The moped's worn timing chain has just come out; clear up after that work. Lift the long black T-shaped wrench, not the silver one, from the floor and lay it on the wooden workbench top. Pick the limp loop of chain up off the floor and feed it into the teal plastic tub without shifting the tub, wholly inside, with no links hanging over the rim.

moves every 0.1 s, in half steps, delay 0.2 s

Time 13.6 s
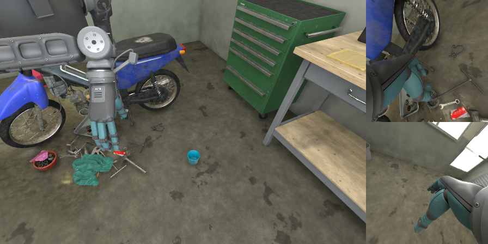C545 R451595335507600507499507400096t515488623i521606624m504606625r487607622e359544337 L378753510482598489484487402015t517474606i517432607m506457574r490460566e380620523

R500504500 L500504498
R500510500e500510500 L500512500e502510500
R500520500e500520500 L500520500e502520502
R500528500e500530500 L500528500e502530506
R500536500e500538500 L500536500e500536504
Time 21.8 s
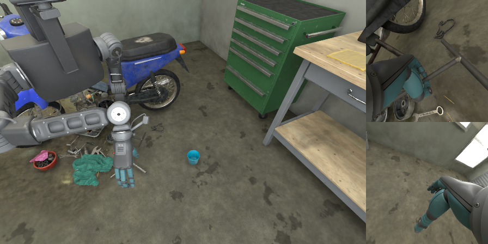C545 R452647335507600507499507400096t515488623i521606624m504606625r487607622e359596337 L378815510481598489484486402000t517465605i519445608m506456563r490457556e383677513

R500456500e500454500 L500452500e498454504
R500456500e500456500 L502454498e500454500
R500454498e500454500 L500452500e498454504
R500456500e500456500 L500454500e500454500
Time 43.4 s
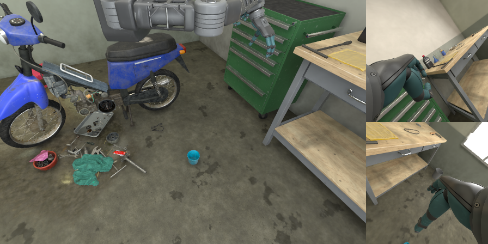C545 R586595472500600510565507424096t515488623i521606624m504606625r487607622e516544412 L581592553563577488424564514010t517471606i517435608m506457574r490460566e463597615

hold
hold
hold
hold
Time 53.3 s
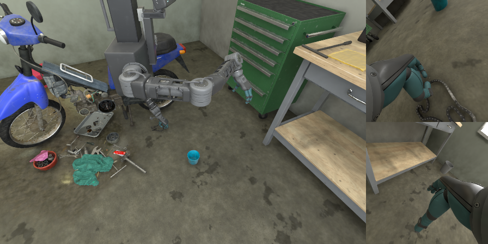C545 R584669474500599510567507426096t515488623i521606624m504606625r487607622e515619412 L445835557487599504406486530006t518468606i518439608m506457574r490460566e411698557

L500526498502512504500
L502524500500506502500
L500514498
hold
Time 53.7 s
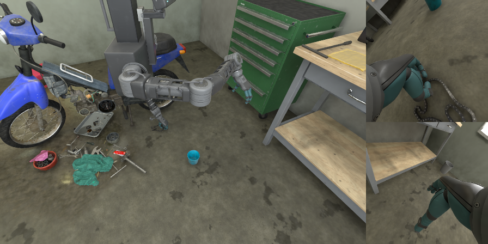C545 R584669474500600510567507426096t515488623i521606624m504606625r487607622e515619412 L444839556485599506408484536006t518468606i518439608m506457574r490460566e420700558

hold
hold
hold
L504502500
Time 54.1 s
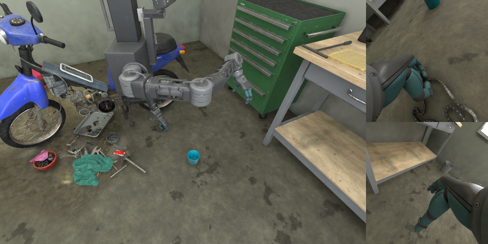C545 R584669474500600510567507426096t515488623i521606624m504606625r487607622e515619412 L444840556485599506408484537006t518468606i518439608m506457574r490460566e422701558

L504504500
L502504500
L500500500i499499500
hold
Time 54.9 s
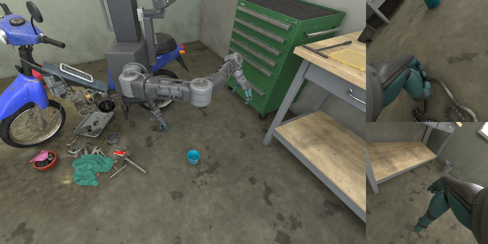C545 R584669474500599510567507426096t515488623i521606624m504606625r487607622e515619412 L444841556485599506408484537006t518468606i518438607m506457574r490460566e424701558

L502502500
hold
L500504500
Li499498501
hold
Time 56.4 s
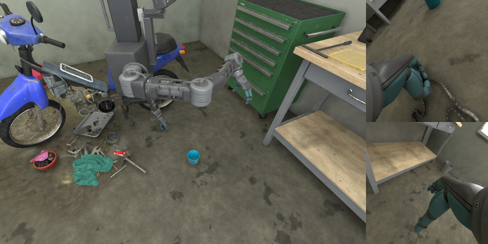C545 R584669474500599510567507426096t515488623i521606624m504606625r487607622e515619412 L446841556486599505408485537000t518466607i519446607m506457574r490460566e426701558

Lt500496498i500502499m500500498r500500498
Lt500495498m500500497r500500497
Lm500500497r500500497
Li500503499m500500497r500500497
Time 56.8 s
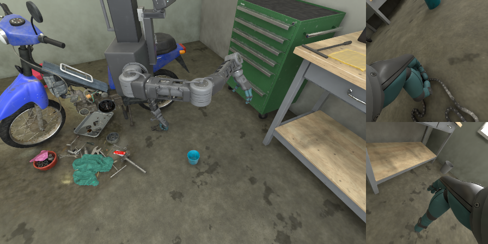C545 R584669474500599510567507426096t515488623i521606624m504606625r487607622e515619412 L445841556486599505408485537000t518464605i519447607m507457573r490460565e426701558

Lm500500497r500500497
Lt500497499m500500497r500500497
Lm500500497r500500497
Lm500500497
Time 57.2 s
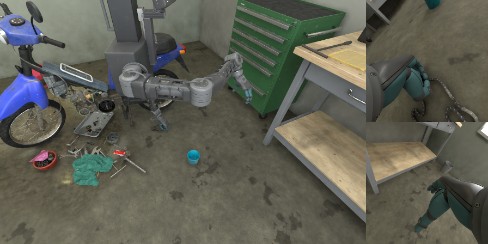C545 R584669474500600510567507426096t515488623i521606624m504606625r487607622e515619412 L445841556486599505408485537000t518464605i519447607m507457569r490460561e426701558

hold
Lm500499498r500499499
hold
L494496502500500498500
L494490502498500494500m500500499r500499499
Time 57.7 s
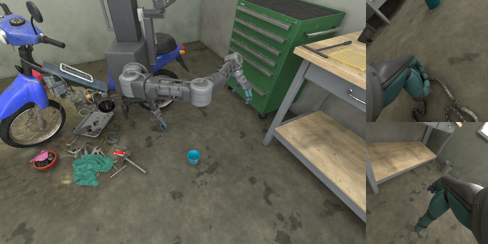C545 R584669474500600510567507426096t515488623i521606624m504606625r487607622e515619412 L445841556486599505408485537000t518464605i519447607m507456565r490459558e426701558

L494486500496502490500
L496486500495500488500
L500486500495500486500
L502484502495500486500
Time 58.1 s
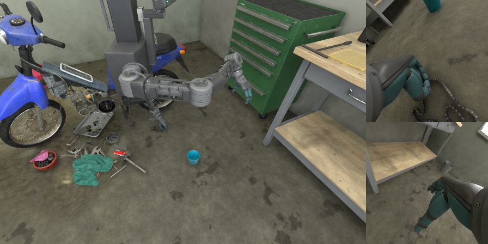C545 R584670474500599510567507426096t515488623i521606624m504606625r487607622e515619412 L444839556492600503408491537000t518464606i519447607m507456564r490458557e421700558

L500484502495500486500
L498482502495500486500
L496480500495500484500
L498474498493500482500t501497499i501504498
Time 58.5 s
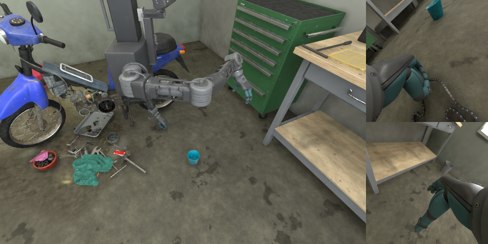C545 R584669474500599510567507426096t515488623i521606624m504606625r487607622e515619412 L445836556501600500407501537000t517464606i519447607m507456564r490458557e419700558

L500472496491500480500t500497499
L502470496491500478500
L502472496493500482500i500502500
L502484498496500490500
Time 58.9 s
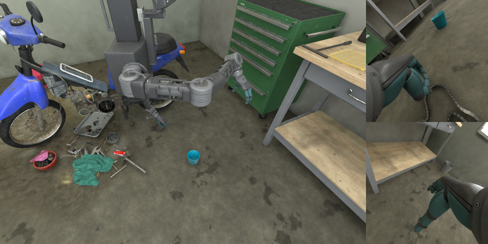C545 R584670474500599510567507426096t515488623i521606624m504606625r487607622e515619412 L445830555515599494408516537000t518461605i520450606m507456564r490458557e416699559

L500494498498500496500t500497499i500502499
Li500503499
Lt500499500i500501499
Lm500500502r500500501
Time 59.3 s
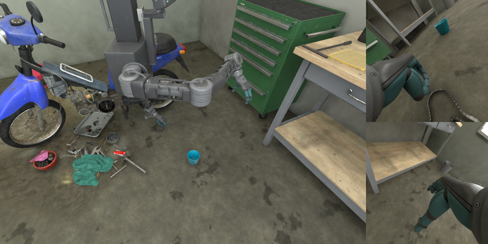C545 R584670474500600510567507426096t515488623i521606624m504606625r487607622e515619412 L445828555520598493409521536000t517461605i519450607m507456564r490458557e414699559

L498504502502500506500i500500499r500500502
L498508502507502518500t500502501i499495501m500499504r500501505
L498514502511502529500t500506502i499491501m500500504r500501506
L500516502512502533500t500506501i499491501r500501505
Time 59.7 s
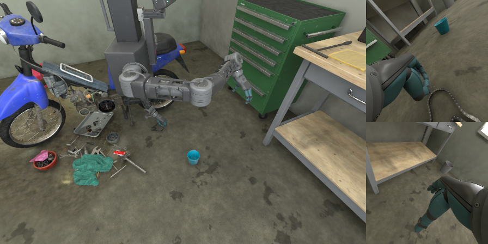C545 R584669475500599510567507426096t515488623i521606624m504606625r487607622e515619412 L445829555515599494409516537000t517462606i519448607m507456567r490458560e412698558

L502524504512500533500i499494500m499500502r500501504
L504534504513500531500m499500502
L502540506511500523500m500500502
L502542504m500500502
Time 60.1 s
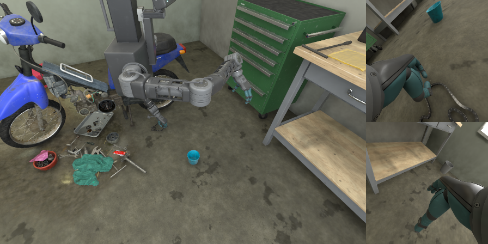C545 R584670474500599510567507426096t515488623i521606624m504606625r487607622e515619412 L444834556493600503408492538005t517467607i518439608m506456570r490460566e409697558

L500530498m500500502
Lm500500502
hold
Lm500500502
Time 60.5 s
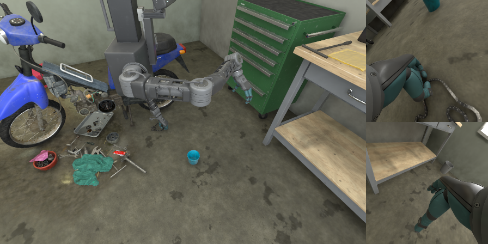C545 R584669474500600510567507426096t515488623i521606624m504606625r487607622e515619412 L445840556488599505408487538006t517468607i518438608m506456573r490460566e421700558

hold
hold
hold
hold
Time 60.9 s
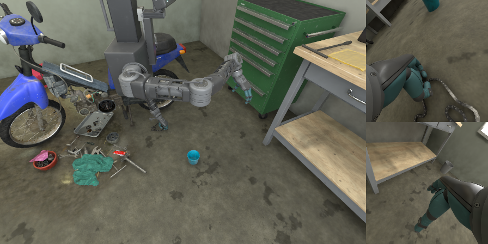C545 R584670474500599510567507426096t515488623i521606624m504606625r487607622e515619412 L444840556488599505408487538006t517468607i518438608m506456574r490460566e421700558

L500502500
hold
hold
hold
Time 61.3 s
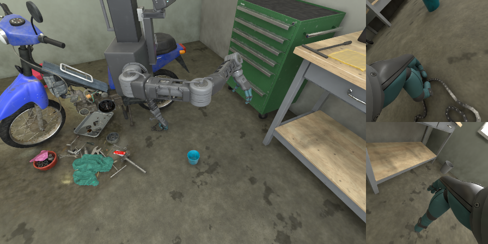C545 R584670474500599510567507426096t515488623i521606624m504606625r487607622e515619412 L444840556488599505408487538006t517468607i518438608m506456574r490460566e422701558

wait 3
L498502500
L496504500
L498506500
L500506502
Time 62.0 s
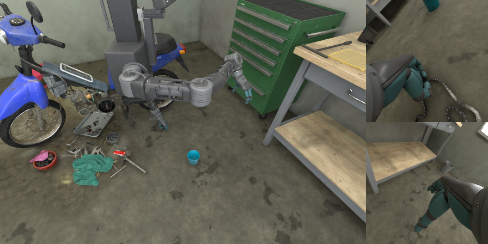C545 R584670474500599510567507426096t515488623i521606624m504606625r487607622e515619412 L444840556488599505409487538006t517468607i518438608m506456574r490460566e424701558

L502504502500502502500
L500500500500500500500
L498498500500500500500
hold
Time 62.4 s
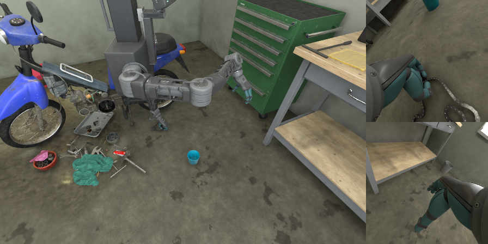C545 R584669474500600510567507426096t515488623i521606624m504606625r487607622e515619412 L444841556488599505409486539005t517468607i518440607m506456574r490460566e428701559

Li500499501
hold
hold
L500502500
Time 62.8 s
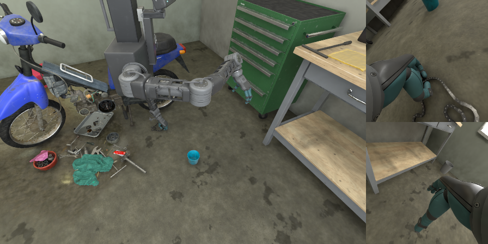C545 R584670474500599510567507426096t515488623i521606624m504606625r487607622e515619412 L443841556488599505409487538006t517468607i518439608m506456575r490460566e426701559

hold
hold
L498502500
Li499499501
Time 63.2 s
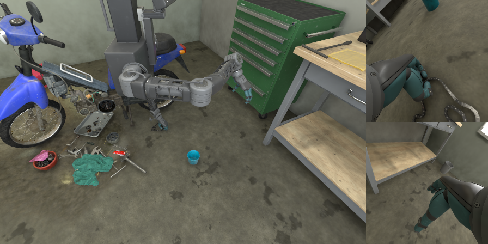C545 R584669474500599510567507426096t515488623i521606624m504606625r487607622e515619412 L444841556488599505409487538005t517468607i518439607m506456575r490460566e428701559

L498502502500500502500
hold
Li499498502
hold
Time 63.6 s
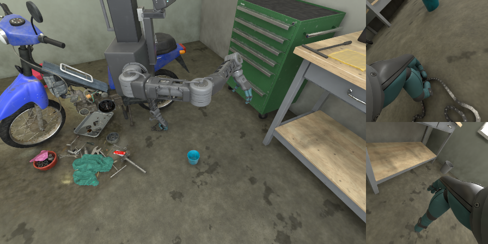C545 R584670474500600510567507426096t515488623i521606624m504606625r487607622e515619412 L444841556488599505409487538005t517468607i518439607m506456575r490460566e430701560

Lt500495500i500503502
Li500504501
hold
Lt500502500i500504501
Lt500504500i500504501
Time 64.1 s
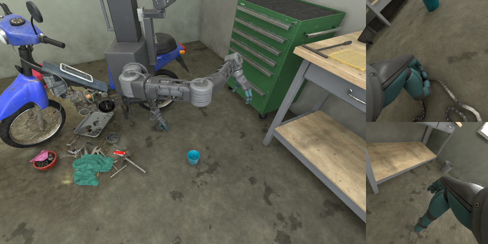C545 R584669474500600510567507426096t515488623i521606624m504606625r487607622e515619412 L444841556488599504409487538000t517463607i518443607m506456575r490460566e430701560

Lt500503500i500504501
Li500504501
Lt500497499i500501500m500500499r500500499
Lt501494498i501502498m500500497r500500497
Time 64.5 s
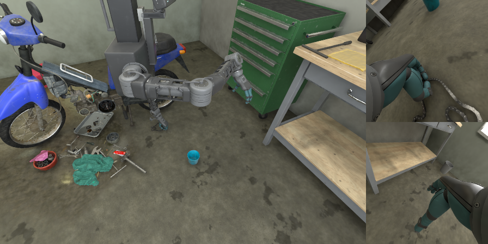C545 R584669474500600510567507426096t515488623i521606624m504606625r487607622e515619412 L444841556488599505409487538000t517467607i519447608m506456575r490460566e430701560

Li501502498
L494500500m500500497r500500497
Li500503499m500500497r500500497
Lm500500497r500500497
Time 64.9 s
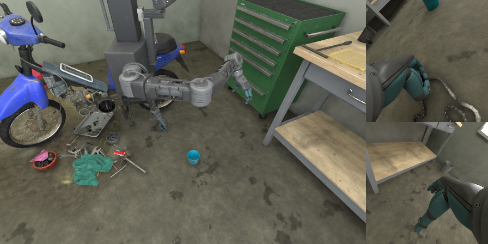C545 R584670475500599510567507426096t515488623i521606624m504606625r487607622e515619412 L444841557488599505409487538000t518463606i520447607m506456571r490460563e430701560

Lm500500497r500500497
Lt500497499m500500497
Lm500500497r500499498
hold
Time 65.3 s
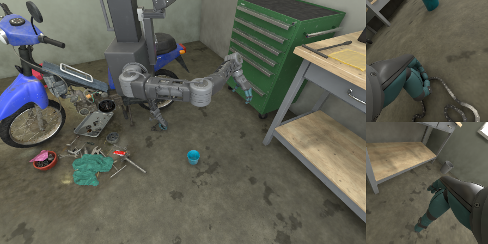C545 R584669474500599510567507426096t515488623i521606624m504606625r487607622e515619412 L443841557487599505409487538000t518463606i519447607m506456567r490460559e429701560

L500498500500500498500
L502496498498500496500m500499499r500499499
L506496496498500494500
L510494494498500494500i501504498m500500499
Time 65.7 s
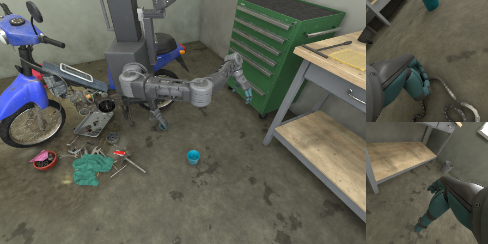C545 R584670474500600510567507426096t515488623i521606624m504606625r487607622e515619412 L443841556489599505409488539000t518463606i519447608m506456565r490459558e428701560

L516494495498500494500
L510494494498500496500
L506496496
hold
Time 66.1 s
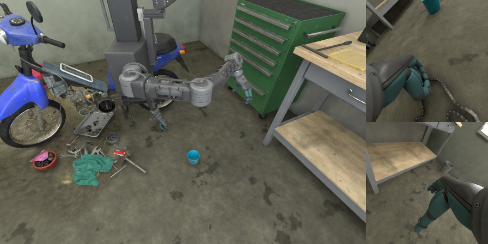C545 R584669474500600510567507426096t515488623i521606624m504606625r487607622e515619412 L446840555492600503408492539000t518463606i519447608m507456564r490458557e427701559

hold
hold
hold
hold
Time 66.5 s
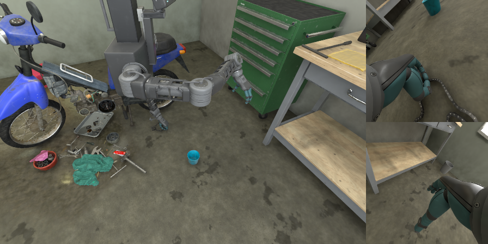C545 R584670474500599510567507426096t515488623i521606624m504606625r487607622e515619412 L446839555493600503408492539000t518463606i519448608m507456564r490458557e425701558

L498500502
hold
L498502502
hold
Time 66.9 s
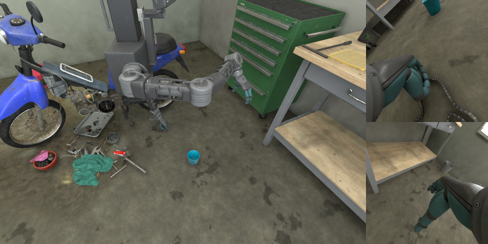C545 R584670474500600510567507426096t515488623i521606624m504606625r487607622e515619412 L446839555493600503408492539000t518463606i519448608m507456564r490458557e425701559

hold
hold
hold
L510494492498500496500
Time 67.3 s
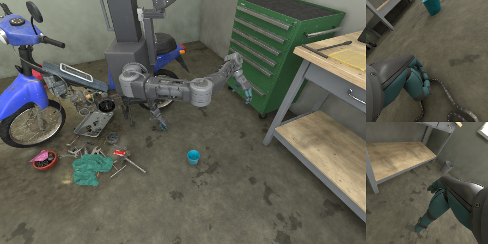C545 R584669474500599510567507426096t515488623i521606624m504606625r487607622e515619412 L446840555493600503408492539000t518463606i519448608m507456564r490458557e427701559

L525490485496500492500
L533486480495500488500
L537486480495500486500
L541480480493500484500
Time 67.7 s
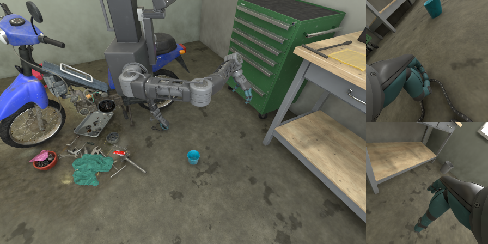C545 R584670474500599510567507426096t515488623i521606624m504606625r487607622e515619412 L450838553497600501408497539000t518464606i519448608m507456564r490458557e424701558

L545476478491500482500
L545470478491500480500
L545464478491500480500
L543458478491500480500
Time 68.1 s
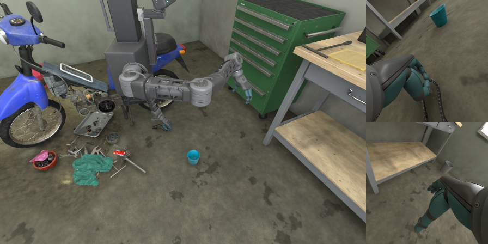C545 R584670474500599510567507426096t515488623i521606624m504606625r487607622e515619412 L459833549510599496408510539000t518464606i519448608m507456564r490458557e422701556

L543452476491500478500
L541444478491500476500e458488496
L539440480489500473500e458488506
L535438484489500473500e462488508
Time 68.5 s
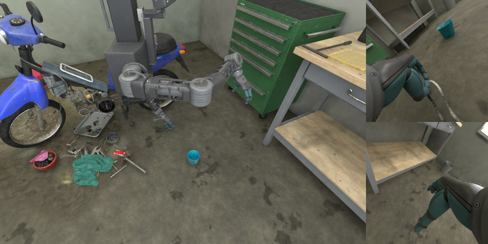C545 R584669474500599510567507426096t515488623i521606624m504606625r487607622e515619412 L468824544524596490411526537000t518464606i519448608m507456564r490458557e414699553

L529440487489500473500t500496498i500504498e468490498
L525440489489500473500
L521446489489500473500t500497499
L517450489489500475500
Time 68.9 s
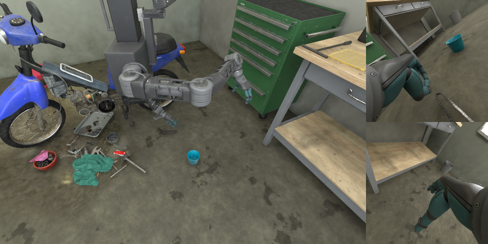C545 R584670475500599510567507426096t515488623i521606624m504606625r487607622e515619412 L475812541541590483417544535000t517462606i519450606m507456564r490458557e407696554

L510468494493500484500
Lt500497499
hold
L500500500i500502500
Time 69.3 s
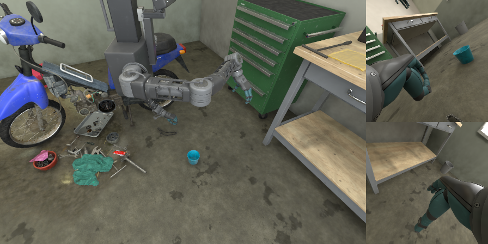C545 R584670474500599510567507426096t515488623i521606624m504606625r487607622e515619412 L478804539551583479423555533000t517461606i519450607m507456564r490458557e405696553

Lt500498499i500501500m500500501r500500501
Lm500500502r500500502
Lt501498499m500500503
hold
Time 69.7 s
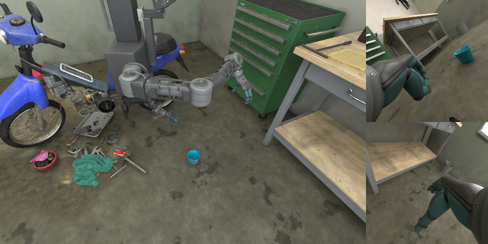C545 R584670474500600510567507426096t515488623i521606624m504606625r487607622e515619412 L478804539551583479423555532000t517461606i519449607m507456565r490458558e405696553

Li500502499r500501501
Lm500500501
hold
B500500499
B500500493
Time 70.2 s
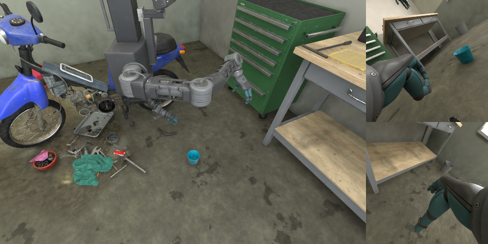C545 R584670474500600510567507426096t515488623i521606624m504606625r487607622e515619412 L478804539551583479423555533000t518461606i519449607m507456568r490459560e405696553

B500500481
B500500466
B499500452
B499500440
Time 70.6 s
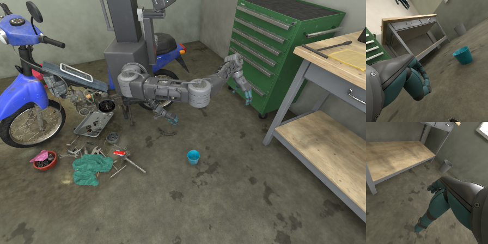C545 R583670467501599510564507423096t515488623i521606624m504606625r487607622e511619408 L480804537550583476425555536000t518461606i519449607m507456568r490459560e408696554

B499500430
B500500423
B500500419
Li500501499 B500500419
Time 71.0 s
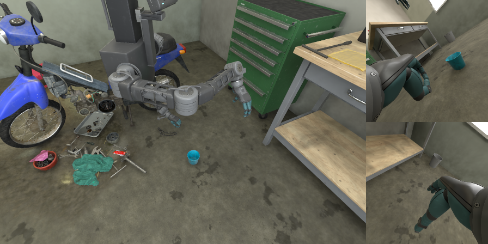C545 R575670439503599510548507413096t515488623i521606624m504606625r487607622e494619394 L487804526545583467433555549000t518461606i519449607m507456568r490459560e419696557

Lt500499499 B499499421
B500499426
B500500433
Lt500498500i500502500 B500500443
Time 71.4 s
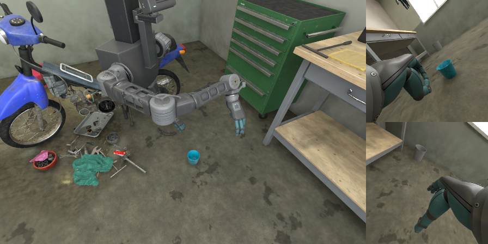C545 R560669407505599509528507404096t515488623i521606624m504606625r487607622e471619381 L493804512536583458445555563000t517461606i519449607m507456568r490459560e433696556

B500500456
B500500470
B500500484
Lt501497499
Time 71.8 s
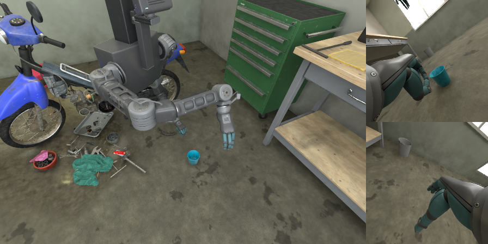C545 R547669390506599508515507401096t515488623i521606624m504606625r487607622e456619376 L494804502531583454454555570000t517461606i519449608m507456568r490459560e442696555

hold
hold
hold
hold
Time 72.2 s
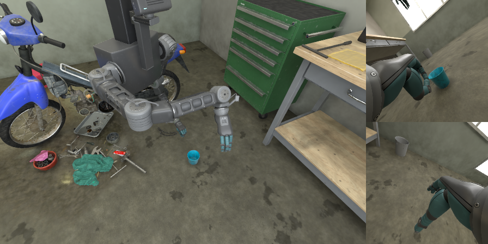C545 R546670389506599508514507401096t515488623i521606624m504606625r487607622e455619376 L494804502530583454455555570000t518461607i519449608m507456568r490459560e442696555

Lt500498499
L500500498
L500500494500502500500
L501502486500504500500
L499504478502506498500e514504505
L495504470502508498500e518504509
